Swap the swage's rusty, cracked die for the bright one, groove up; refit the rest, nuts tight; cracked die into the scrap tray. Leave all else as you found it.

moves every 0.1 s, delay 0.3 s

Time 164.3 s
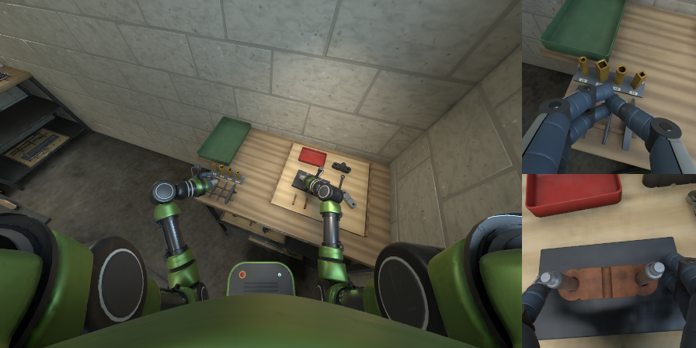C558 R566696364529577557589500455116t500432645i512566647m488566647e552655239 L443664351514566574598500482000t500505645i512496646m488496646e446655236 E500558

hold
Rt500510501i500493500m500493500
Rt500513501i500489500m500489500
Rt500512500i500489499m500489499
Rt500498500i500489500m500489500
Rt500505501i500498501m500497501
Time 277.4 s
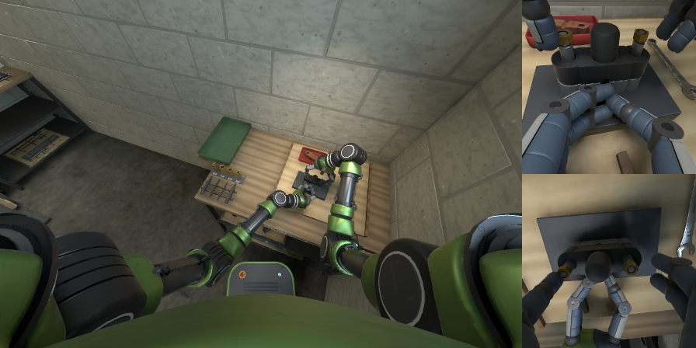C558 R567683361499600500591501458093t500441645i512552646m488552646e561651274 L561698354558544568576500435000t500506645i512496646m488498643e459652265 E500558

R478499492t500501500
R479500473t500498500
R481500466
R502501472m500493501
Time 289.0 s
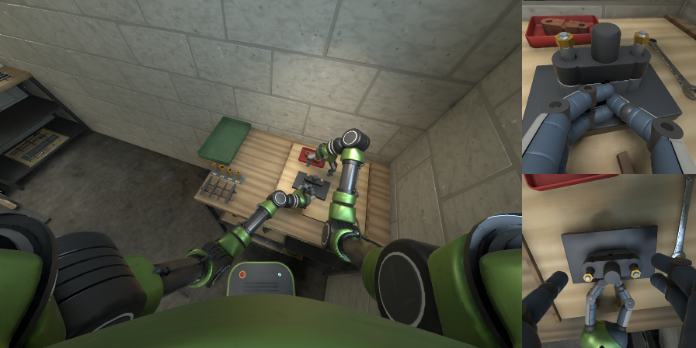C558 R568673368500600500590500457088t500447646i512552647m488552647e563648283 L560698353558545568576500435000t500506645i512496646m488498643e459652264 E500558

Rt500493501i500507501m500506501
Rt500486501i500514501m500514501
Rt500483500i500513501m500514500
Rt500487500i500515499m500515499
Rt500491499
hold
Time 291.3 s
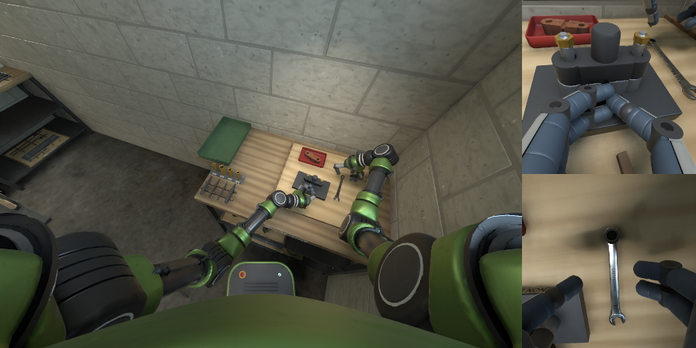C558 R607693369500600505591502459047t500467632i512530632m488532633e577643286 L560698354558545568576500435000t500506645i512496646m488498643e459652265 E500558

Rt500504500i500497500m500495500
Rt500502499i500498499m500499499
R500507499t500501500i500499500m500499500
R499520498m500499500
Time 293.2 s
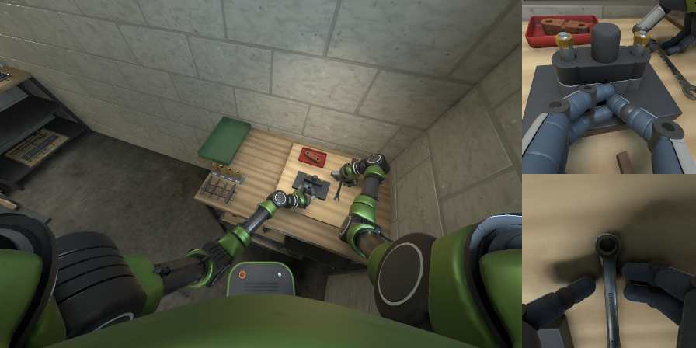C558 R607708369501600506591501458024t500479629i512520631m488520630e577644285 L560698354558545568576500435000t500506645i512496646m488498643e459652265 E500558

Rt500504501i500495500m500495501
Rt500504501i500495500m500495501
Rt500504501i500495500m500495500 Lt500498499
Rt500501499i500499499m500499499
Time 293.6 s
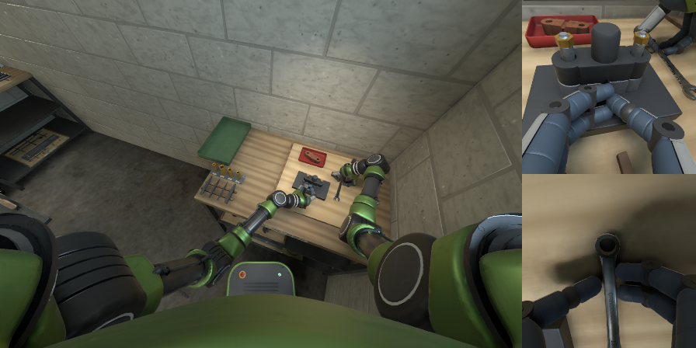C558 R607708369501600506591501458012t500485629i512514631m488514630e577644285 L560698354558545568576500435000t500506645i512496646m488498643e459652265 E500558

Rt500503498i500498498m500498498
Rt500503497
Rt500504498i500497498m500497498
Ri500497499
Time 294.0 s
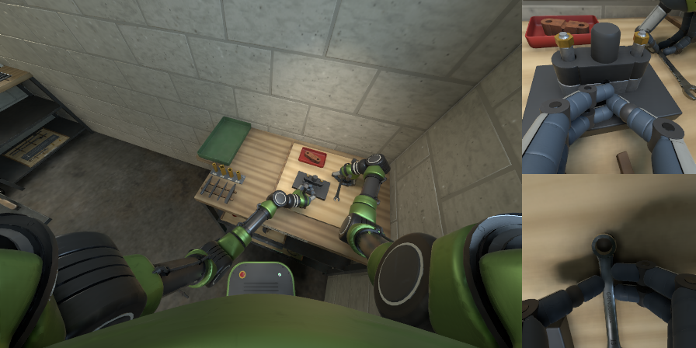C558 R608707369501600506591501458007t500487630i512511631m488511631e577644286 L560698354558545568576500435000t500506644i512496646m488498643e459652265 E500558

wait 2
R500501500
hold
R500500500
hold
R500499500
hold
R500499500
R500499500t500503498i500496498m500496498
R500498500t500504498
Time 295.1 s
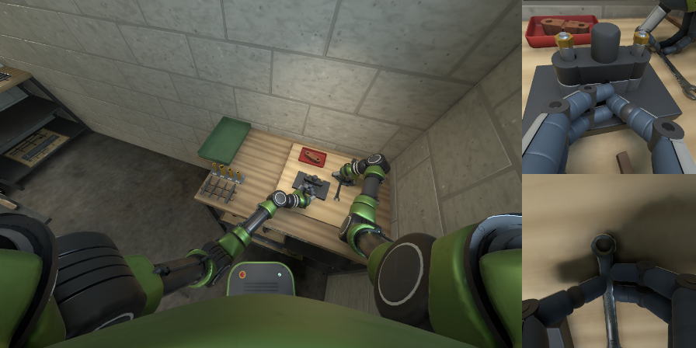C558 R607707369501600506591501458004t500489628i512510631m488510630e577644285 L560698354558545568576500435000t500506644i512496646m488498643e459652265 E500558

Ri500496498
R500498500
R500498500
Rt500505497m500496498
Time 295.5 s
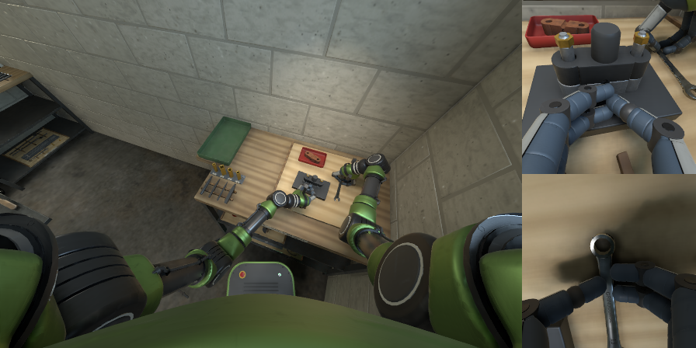C558 R607707369501600506591501458004t500489628i512510630m488510630e577644285 L560698354558545568576500435000t500506644i512496646m488498643e459652265 E500558

hold
hold
Rt500507496i500494497m500494497
Rt500508495i500493497m500493497
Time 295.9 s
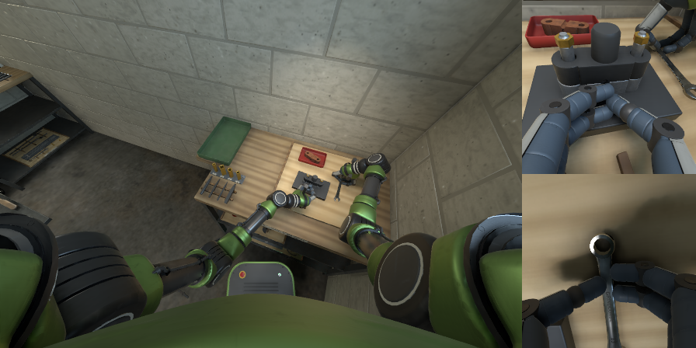C558 R607707369502600506591501458004t500489628i512510630m488510630e577644285 L560698354558545568576500435000t500506644i512496646m488498643e459652265 E500558

Rt500509494i500493496
Rt500510494i500492496m500492496
R500497499i500492495
R500494499t500511493i500491495m500491495
R500489499
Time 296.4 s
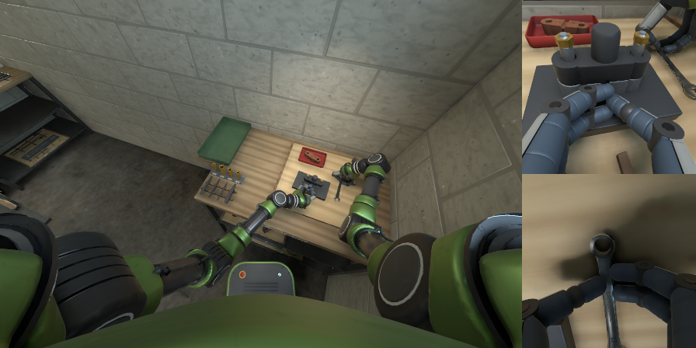C558 R607706369502600506591501458004t500489628i512510631m488510630e577644285 L560698354558545568576500435000t500506644i512496646m488498643e459652265 E500558

R500486500
R500488500t500512492i500490494m500490494
hold
Rt500513491i500489494m500489494
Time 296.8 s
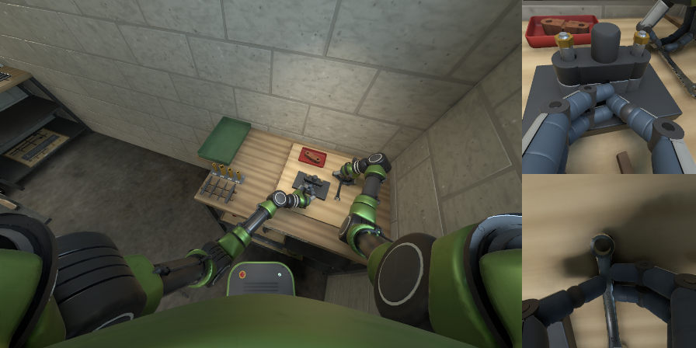C558 R607705368502600506591501458004t500489628i512510631m488510630e577644285 L560698353558545568576500435000t500506644i512496646m488498643e459652264 E500558

hold
R500499500
Rt500515490i500488493m500488493
R500493500
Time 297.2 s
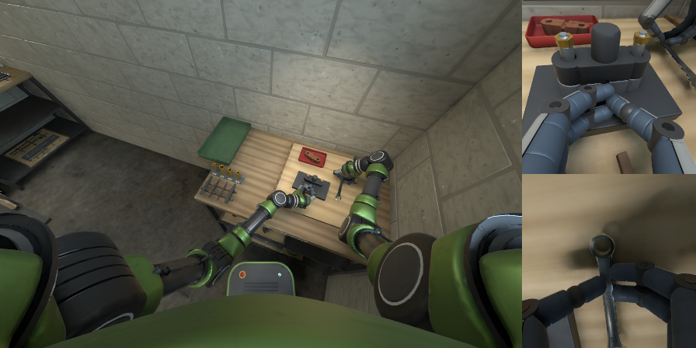C558 R607702368502600506591501458004t500489628i512509631m488510630e577644285 L560698353558545568576500435000t500506644i512496646m488498643e459652264 E500558

R499483500t500515489m500487492
R499469502500502500500
R497455503499505500500t500516488i500487492m500486491
R496447506499509500500
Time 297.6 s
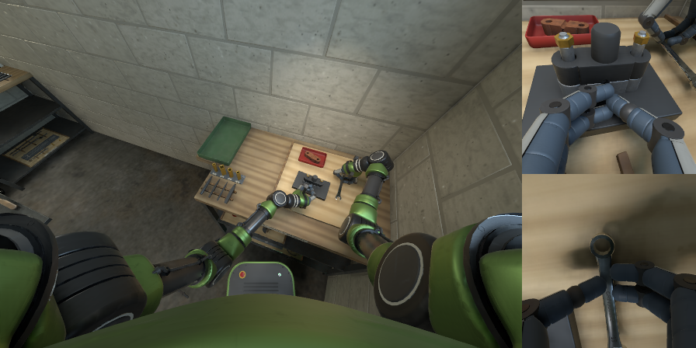C558 R607702368502600506591501458004t500489628i512509631m488510631e577644285 L560698353558545568576500435000t500506644i512496646m488498643e459652264 E500558

R494444509499513501500t500517487i500486491
R492452511499517501500
R491465514499519501500
R490481515499521501500
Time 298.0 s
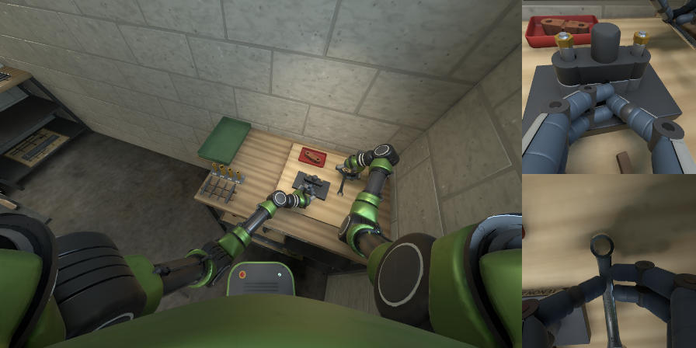C558 R607690369502600505589501455004t500489628i512509631m488510630e577644285 L560698353558545568576500435000t500506644i512496646m488498643e459652265 E500558

R490493516499522501500
R490504515499522501500
R490513515500522501500
R491521512500519501500
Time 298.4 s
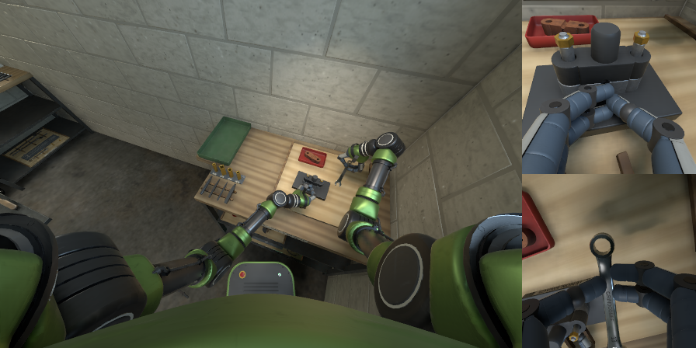C558 R604677373502600504579501438004t500489628i512509631m488510630e576643288 L560698353558545568576500435000t500506644i512496646m488498643e459652265 E500558

R494526509500514501500
R496524505
R499516502500504500500
R499508501
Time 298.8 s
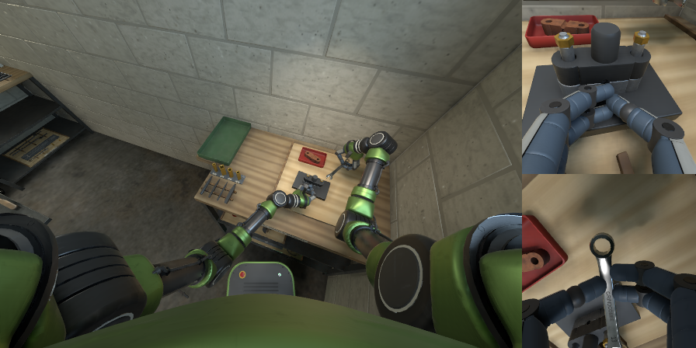C558 R601680378502600503562501422004t500489628i512509631m488510630e574643288 L560698353558545568576500435000t500506644i512496646m488498643e459652264 E500558

hold
hold
hold
R498499497
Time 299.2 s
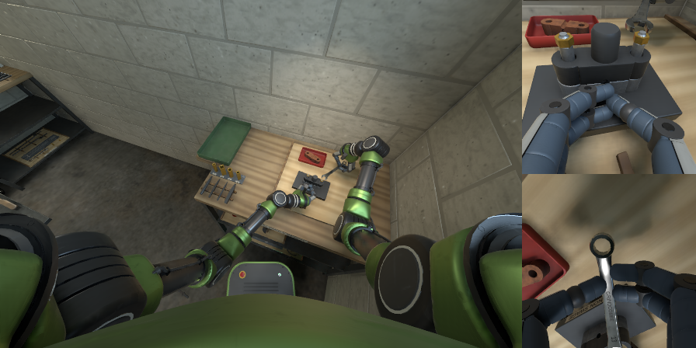C558 R600686379501600502556501417004t500489628i512509631m488510630e573644287 L560698353558545568576500435000t500506644i512496646m488498643e459652264 E500558

R497499495499500501500
R495499493
R495500493
R494500492
R493500492
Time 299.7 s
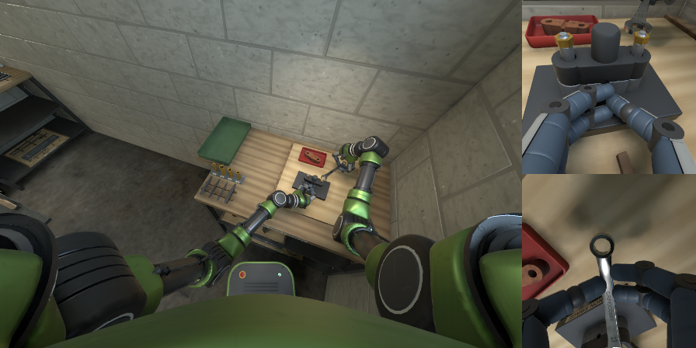C558 R600686379501600502556501417004t500489628i512509631m488510630e572645286 L560698353558545568576500435000t500506644i512496646m488498643e459652264 E500558

hold
R497500496
hold
hold
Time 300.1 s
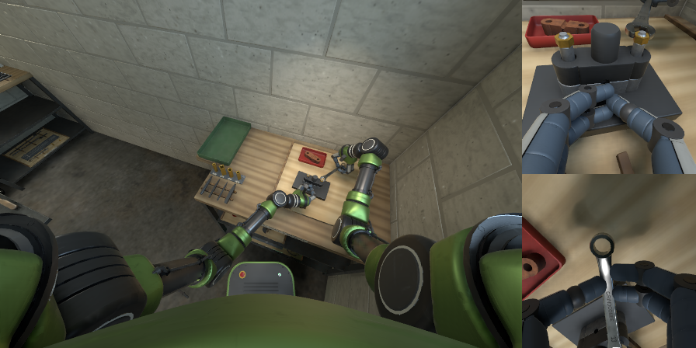C558 R598686376501600502556501417004t500489628i512509631m488510630e571646284 L560698353558545568576500435000t500506644i512496646m488498643e459652264 E500558

hold
R503500496500504500500
R506500491500509500500
R508500487500513500500
R508500485500515500500
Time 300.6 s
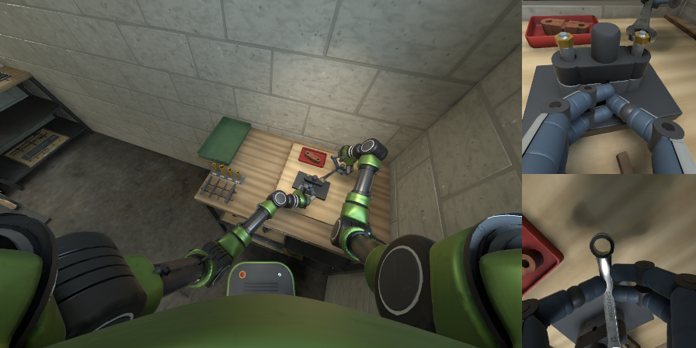C558 R597686375501600501556501417004t500489628i512509631m488510630e571646283 L560698353558545568576500435000t500506644i512496646m488498643e459652264 E500558

R508500484500515500500
R507500483500515500500i500486492m500485490
R506500483500516500500
R506500482499516500500
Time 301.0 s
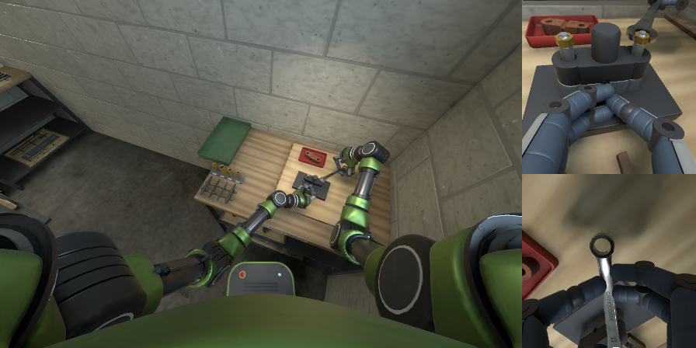C558 R599686373501600502546501411004t500489628i512509631m488510630e570648280 L560698353558545568576500435000t500506644i512496646m488498642e459652264 E500558

R505500482499516500500
R504500482499514500500
R503500486500510500500
R501500491500506500500
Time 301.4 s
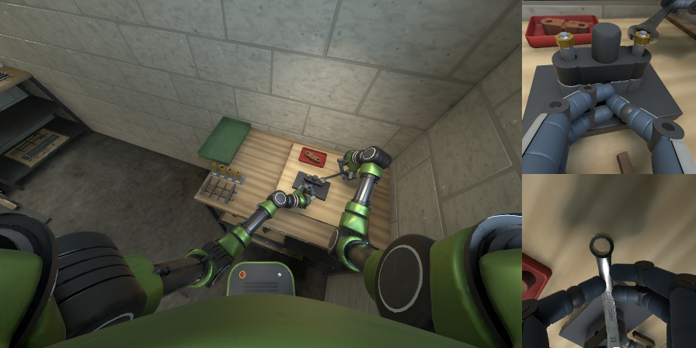C558 R601686368501600502530501405004t500489628i512509631m488509630e568650275 L560698353558545568576500435000t500506644i512496646m488498642e459652264 E500558

hold
hold
hold
R501500492499504500500
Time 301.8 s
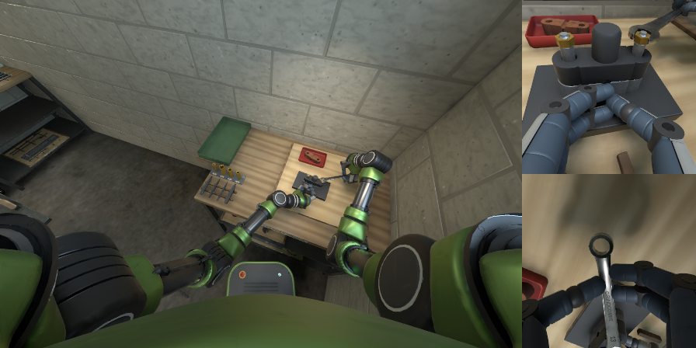C558 R602686364502600501518501402004t500488629i512509631m488509630e566651271 L560698353558545568576500435000t500506644i512496646m488498642e459652264 E500558

R501500487499508500500
R501500487499509500500 Lt500499500
hold
hold
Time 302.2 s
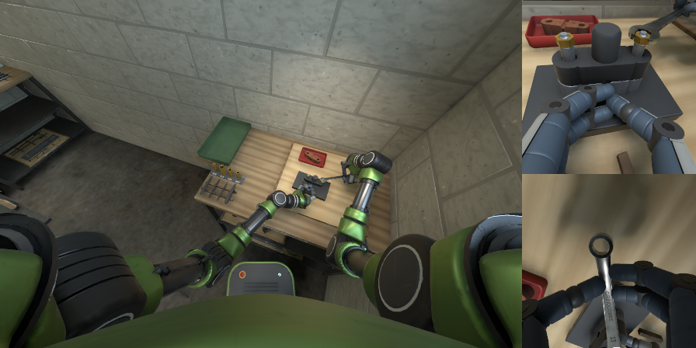C558 R602686363502600501515501401004t500488629i512508631m488509630e566651271 L560698353558545568576500435000t500506644i512496646m488498642e459652264 E500558

hold
hold
R500501498500499501500
R500501499500498501500
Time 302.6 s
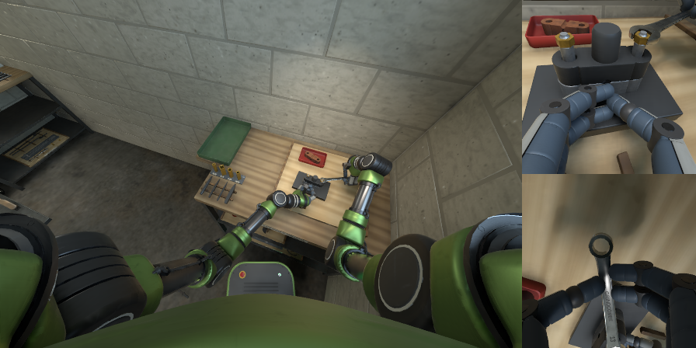C558 R603686361502600501508501400004t500488629i512508631m488509630e565652268 L560698353558545568576500435000t500506645i512496646m488498642e459652264 E500558

R500501500
R500500501500498500500
R500500502500498500500
R500500502500497500500
R500500503
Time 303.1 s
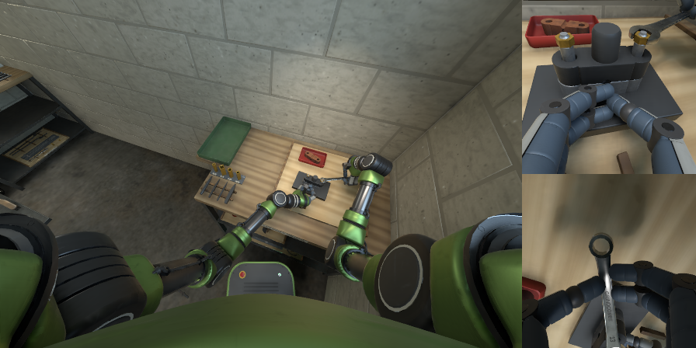C558 R603686361501600501509501400004t500488629i512508631m488509630e565652269 L560698353558545568576500435000t500506645i512496646m488498642e459652264 E500558

R501500503
R505500505500498500500
R510500505
R514499506
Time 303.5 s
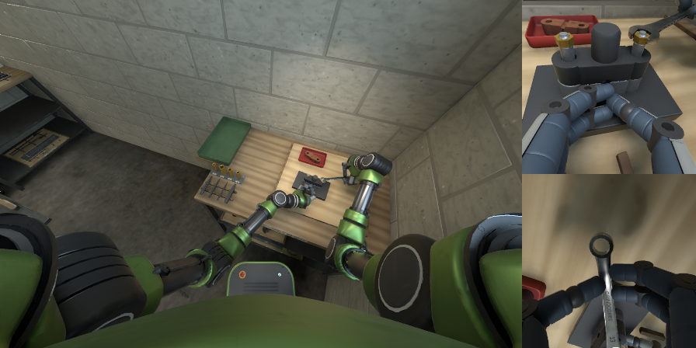C558 R603686362501600501511501401004t500488629i512509631m488509630e565652270 L560698353558545568576500435000t500506645i512496646m488498642e459652264 E500558

R515499506
R511499505
R506500503
Lt500498499
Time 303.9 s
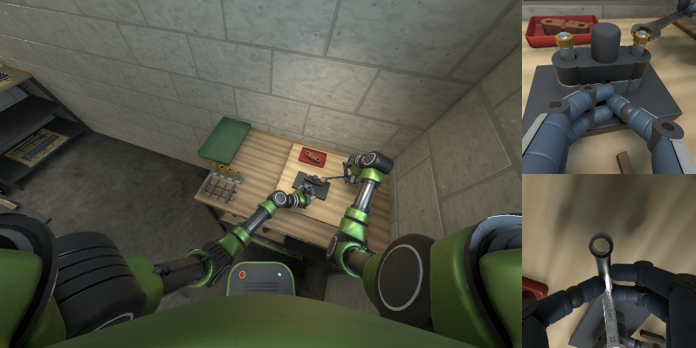C558 R605686363501600501512501401004t500488629i512509631m488509630e567651272 L560698354558545568576500435000t500506645i512496646m488498642e459652265 E500558

hold
hold
R496490503500497500500
R490480508500492500500
